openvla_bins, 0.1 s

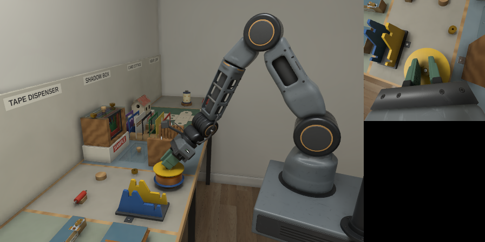R -52 145 863, -70 71 10, -20 -32 93, 21. Base. Camera 1361, 0 -94 -33

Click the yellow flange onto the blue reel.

128 131 129 128 128 128 0 128 128 128
